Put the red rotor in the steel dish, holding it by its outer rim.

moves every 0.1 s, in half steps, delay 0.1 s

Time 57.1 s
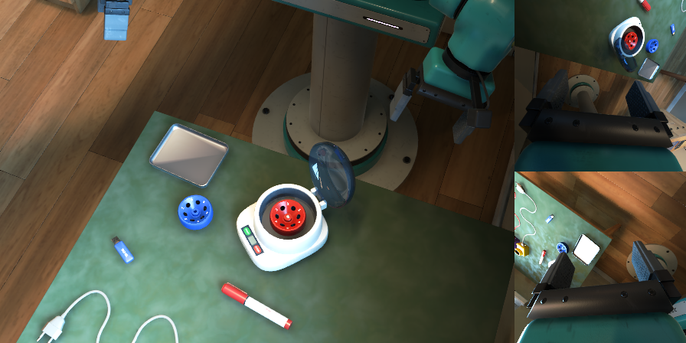C561 R422719451478590463470530591094 L552709388465591476407471523094

hold
L489500498498502499500
L474500493498506499500
L450502486497510498500
L425502481495514497500
L412504480497514493500
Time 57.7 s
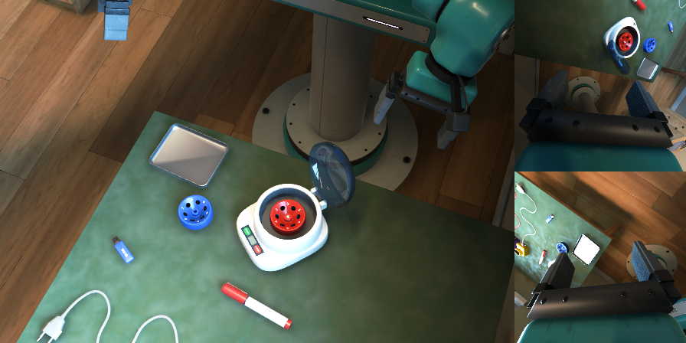C561 R422719451478590463470530591094 L541709385465591476409473530094

L406506478499514490475
L404514477501516487500
L407524477503516483500
L410538479506516483500
L418550481506516483500
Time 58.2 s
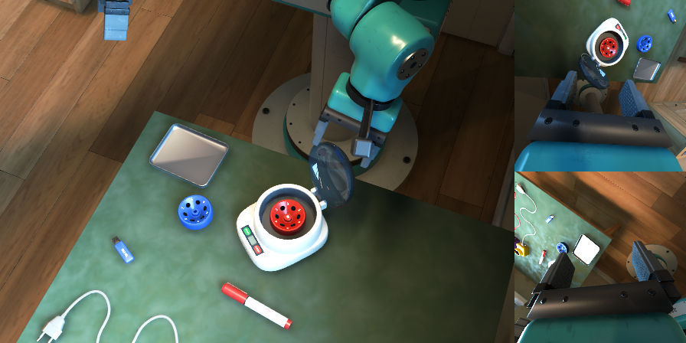C561 R422719451478590463470530591094 L518714380474595482411483542069

L432564485505516484500
L440578487507516485500
L458586489508516484500
L469594493508516484500
L481596496508516484500
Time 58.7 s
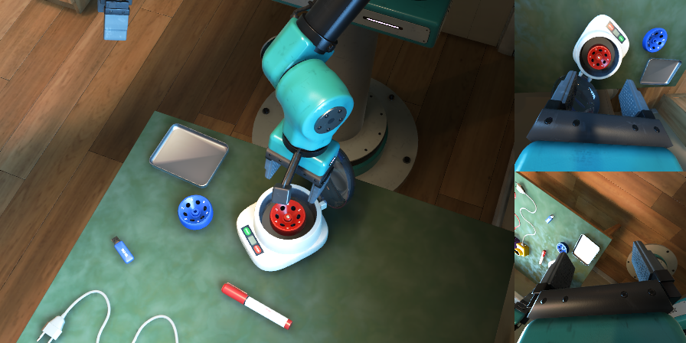C561 R422719451478590463470530591094 L501737376489599493417495556069

L489588498507516485500
L496574500508514486500
L499550502506512490500
L502528501504508493500
L500510500
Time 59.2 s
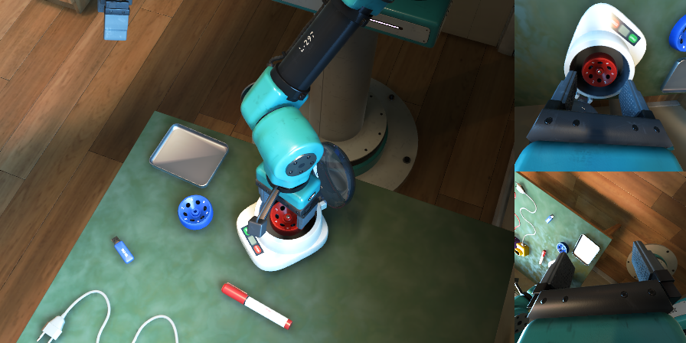C561 R422719451478590463470530591094 L500754376500600500424500565069

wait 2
L500500500
L500502500
L501506498
L501510498
L501510498
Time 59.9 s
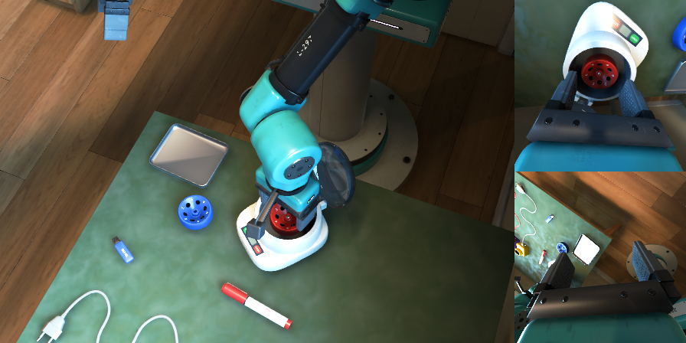C561 R422719451478590463470530591094 L500755376500600500425500566069

L500510500
L500510500
L500510500
L500510500
L500510500
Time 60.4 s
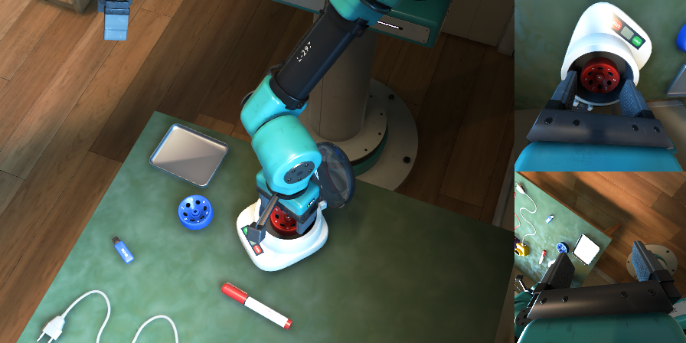C561 R422719451478590463470530591094 L500758376500600500425500566069

L500510500
L500510500
L500510500
L500510500
L500508500
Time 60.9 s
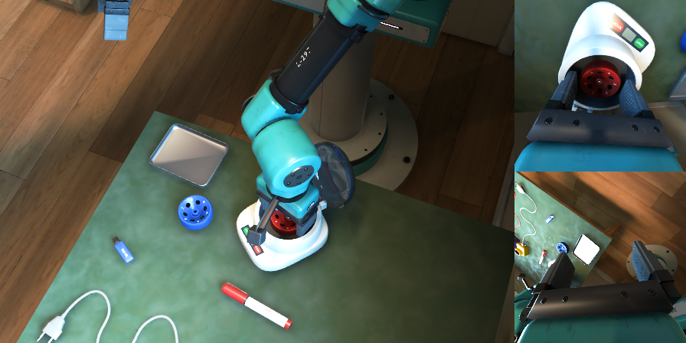C561 R422719451478590463470530591094 L500761376500600500425500566069

L500508500
L500510500
hold
L500502500
L500500500500500500481
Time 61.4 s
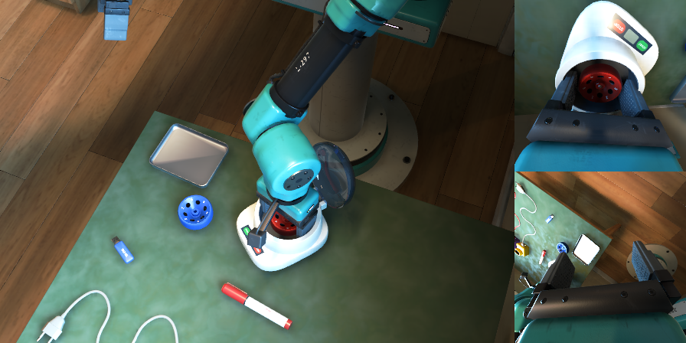C561 R422719451478590463470530591094 L500763376500600500425500566069

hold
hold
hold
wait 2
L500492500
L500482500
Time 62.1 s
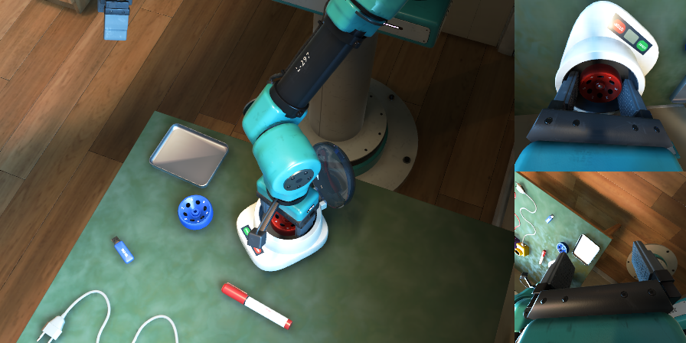C561 R422719451478590463470530591094 L500763376500600500425500566064

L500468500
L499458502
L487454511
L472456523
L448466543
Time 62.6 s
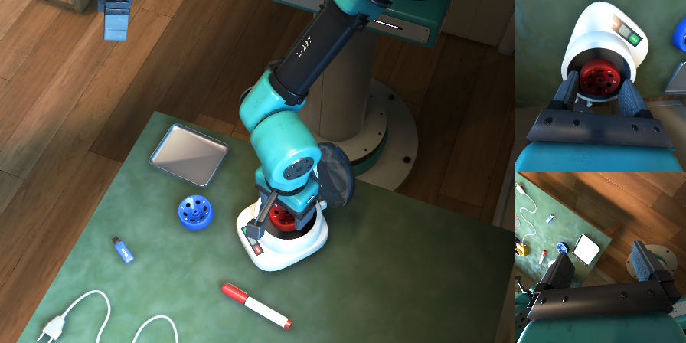C561 R422719451478590463470530591094 L499754377500600500425500566065

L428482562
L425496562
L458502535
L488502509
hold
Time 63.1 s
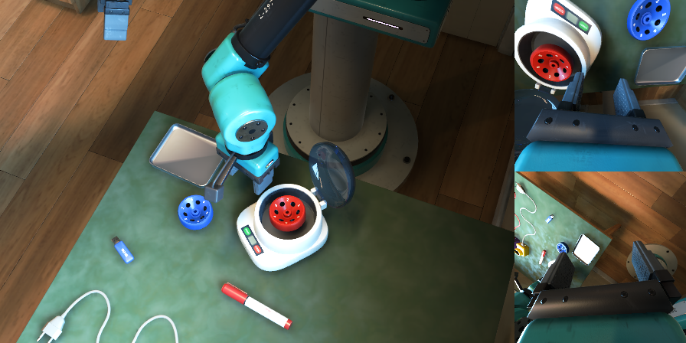C561 R423719451478590463470530591094 L484750389500600500425500566050

L500500500
R500500500 L505500496500500500518
L514500488
L529500475
L543500463
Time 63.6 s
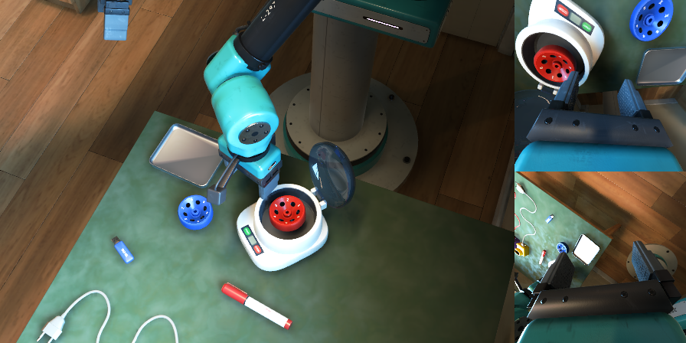C561 R422719451478590463470530591094 L486750388500600500425500566068

L555504456
L554510458
L543514463
L529518475
L514516488
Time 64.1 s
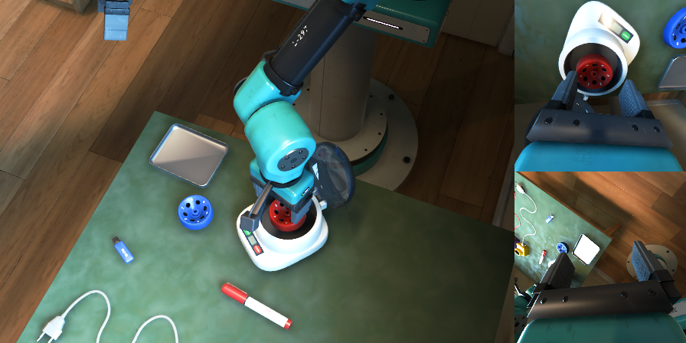C561 R422719451478590463470530591094 L499752377500600500425500566068

L508510495
hold
L499500502
hold
hold
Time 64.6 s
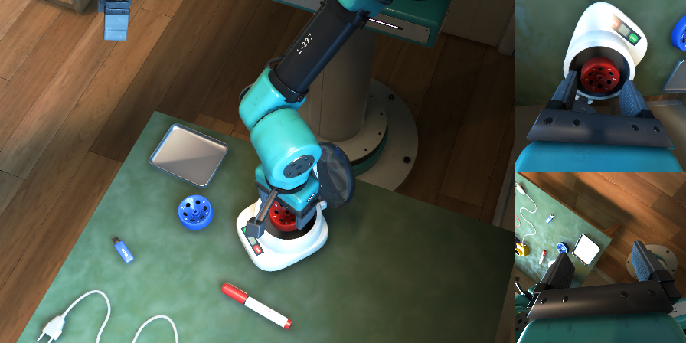C561 R422719451478590463470530591094 L500754376500600500425500566068

hold
L500504500
L501508498
L501510498
L500510500
L500508500
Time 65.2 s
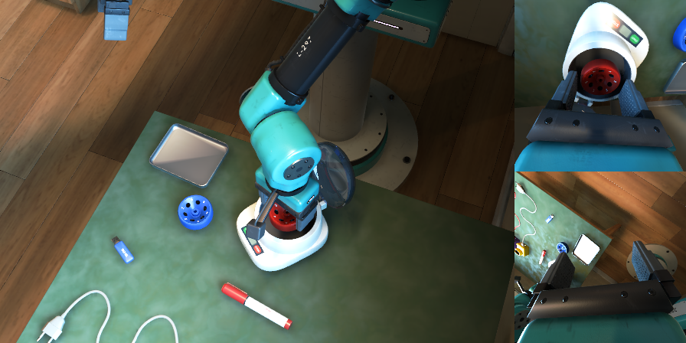C561 R422719451478590463470530591094 L500755376500600500425500566068

L501508498
L500510500
L500510500
L500510500
L500510500
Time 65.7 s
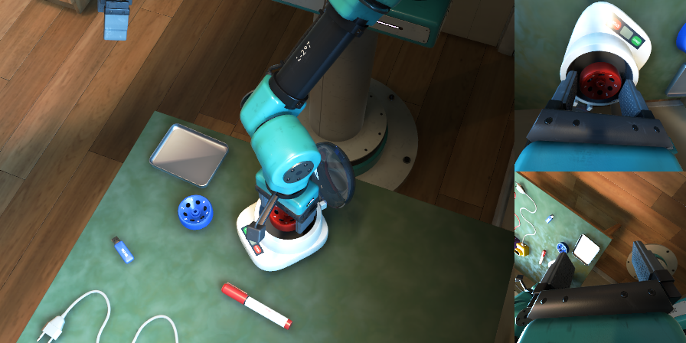C561 R422719451478590463470530591094 L500758376500600500425500566068

L500510500
L500510500
hold
hold
L500500500500500500482
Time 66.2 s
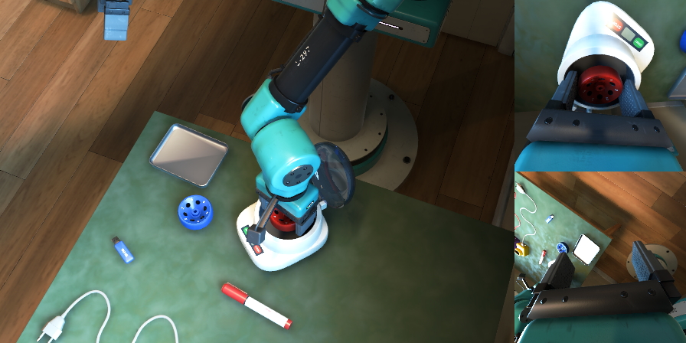C561 R422719451478590463470530591094 L500760376500600500425500566068

hold
hold
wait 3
L501492498
L501480498
L500464500
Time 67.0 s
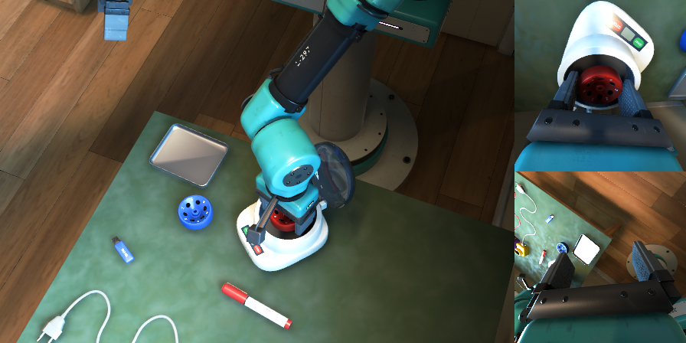C561 R422719451478590463470530591094 L500760376500600500425500566065

L498454503
L490456508
L477460519
L458474535
L441484548
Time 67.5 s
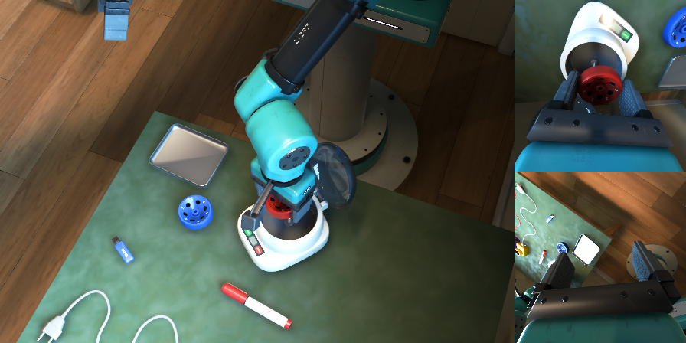C561 R422719451478590463470530591094 L496748379500600500425500566065

L430496558
L428506562
L424514564
L425518562
L425522562
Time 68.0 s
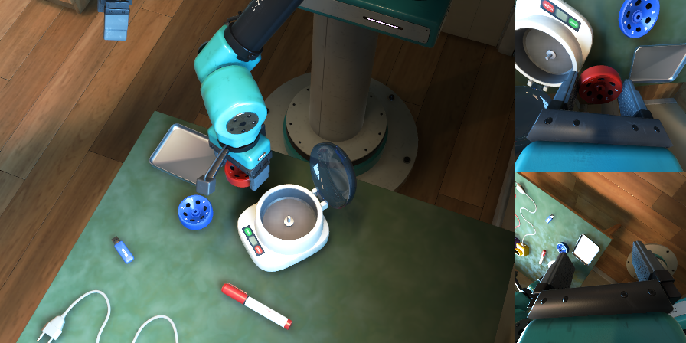C561 R422719451478590463470530591094 L479749393501600500425501566065

L427528559
L430534558
L433542558
L440548550
L454552538
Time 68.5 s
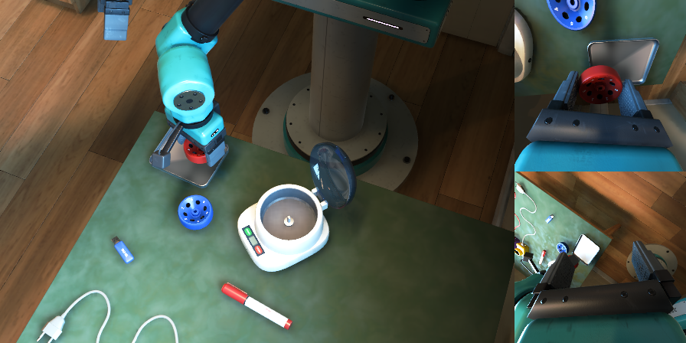C561 R422719451478590463470530591094 L458759411501600500425501566065

L471546525
L487536511
L495518504
L499508502
hold
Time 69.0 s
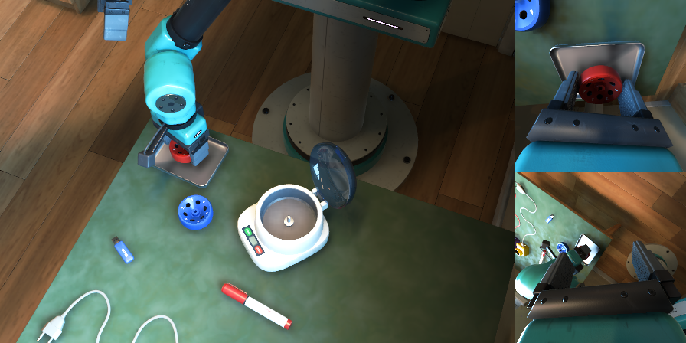C561 R422719451478590463470530591094 L452768416501600500425501566065

hold
L500506500
L500516500
L500518500
L501514498
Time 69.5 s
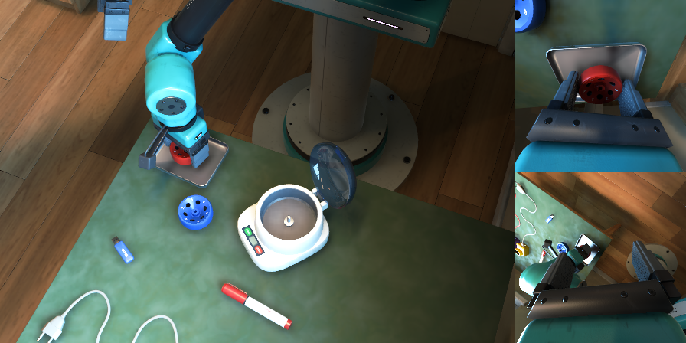C561 R422719451478590463470530591094 L452770416500600500425500566065

L501510498
L500508500
L500508500500500500500
hold
hold
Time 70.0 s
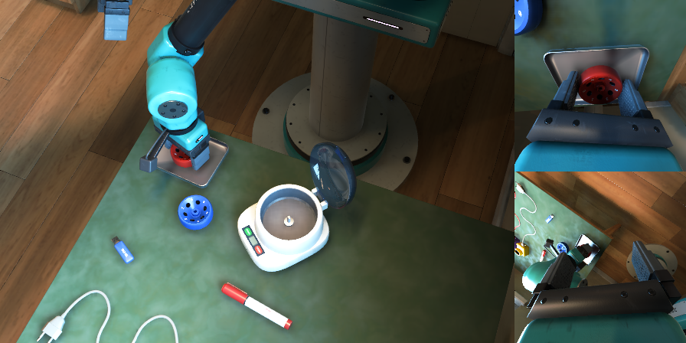C561 R422719451478590463470530591094 L452772416500600500425499566065

L500500500500500500500
hold
hold
hold
L500500500500500500515
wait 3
L500498500
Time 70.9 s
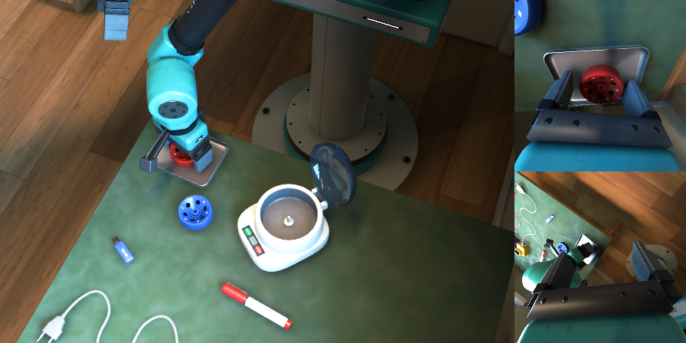C561 R422719451478590463470530591094 L452772416500600500425499566080

L500492500
L500480500497500501500
L500466500492500502500
L500450500485500502500
L502436501474500505500
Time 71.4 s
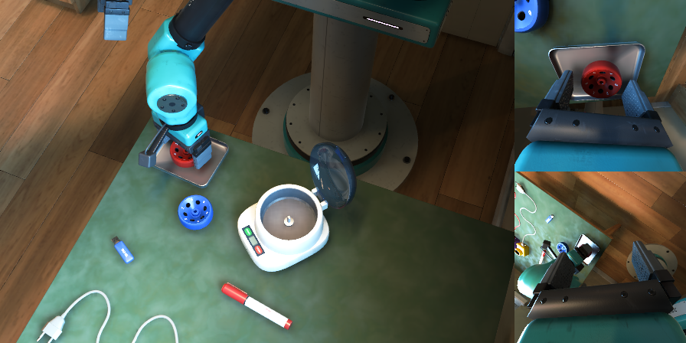C561 R422719451478590463470530591094 L452768416499600498425501566080

L500432507467500508500
L503432514466500510500
L505438519466500510500
L505446522464500509500
L504454524464500509500
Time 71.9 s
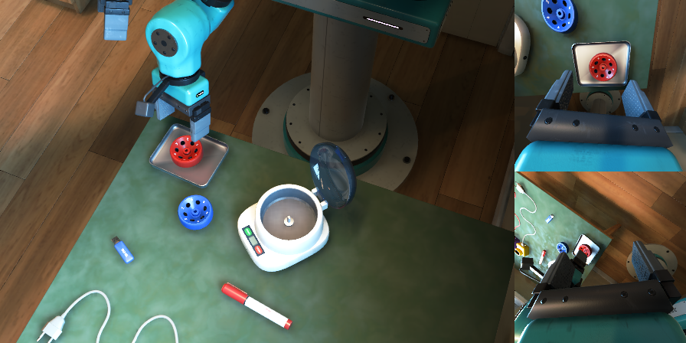C561 R422719451478590463470530591094 L453748419491593465424516563080

L504464521469500509500
L502472515472500509500
L501480510475500506500
L501488505484500504500
hold
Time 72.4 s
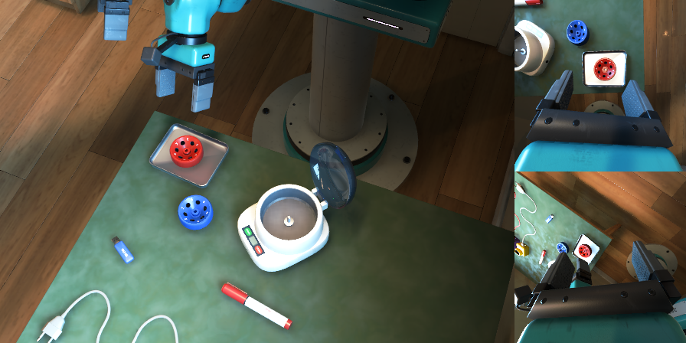C561 R422719451478590463470530591094 L454740424486580442423527557080

hold
hold
hold
hold
hold
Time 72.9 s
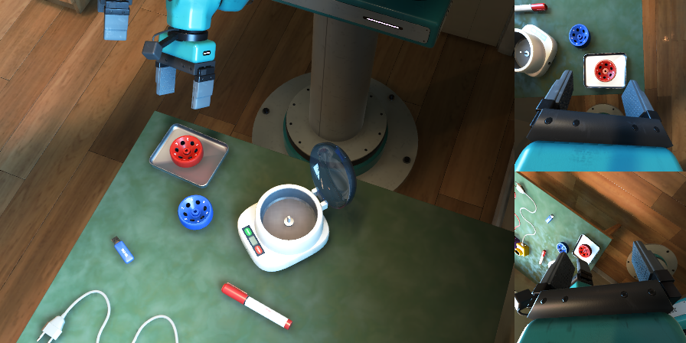C561 R422719451478590463470530591094 L454739424485579440422528556080

hold
hold
hold
hold
hold
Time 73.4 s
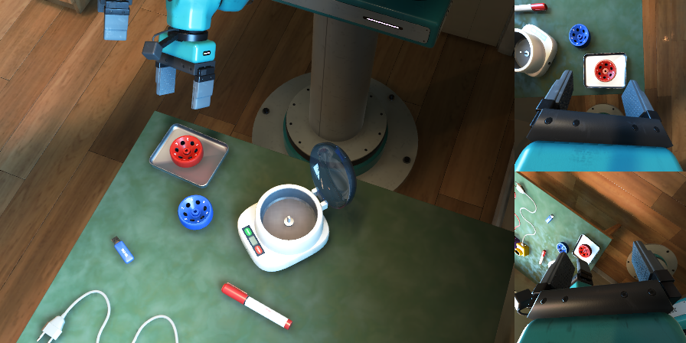C561 R422719451478590463470530591094 L454739424485579440422528556080

done
